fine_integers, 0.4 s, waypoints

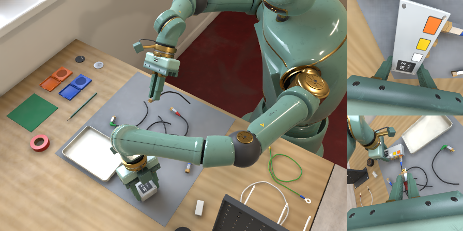R 621 213 173, 26 59 -77, 60 -72 -35, 12. L 655 454 25, -17 25 -95, -83 -55 1, 55. Camera 594 825 885, -3 -60 -80, -100 5 0
62148,21282,17330,-24348,-7354,-6005,1178,65470,45395,2474,-26192,14038,4129,5460

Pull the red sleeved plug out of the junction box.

62125,21324,17328,-24356,-7340,-5999,28,65464,45377,2233,-26214,14059,4089,4453
